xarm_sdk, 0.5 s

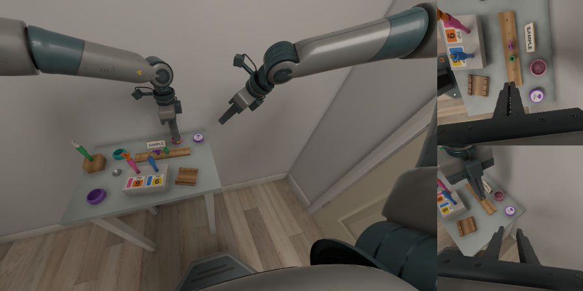R 576 -156 201, 43 37 -82, 64 -76 0, 32. L 609 43 113, 0 -1 -100, 100 -4 0, 3. Base. Camera 134 -21 528, 67 -16 -72, -24 -97 0
right.set_servo_cartesian([575.7, -155.7, 201.4, -179.9, -34.4, 40.1])
right.set_gripper_position(215)
left.set_servo_cartesian([608.9, 43.4, 113.5, 179.8, 0.3, 87.7])
left.set_gripper_position(21)
base.move(0.0, 0.0, 0.0)

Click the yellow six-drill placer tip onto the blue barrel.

right.set_servo_cartesian([575.5, -155.2, 201.6, -180.0, -34.4, 40.1])
left.set_servo_cartesian([533.8, 117.2, 187.0, 180.0, 0.3, 84.3])
left.set_gripper_position(1)
base.move(0.1, 0.0, 0.0)
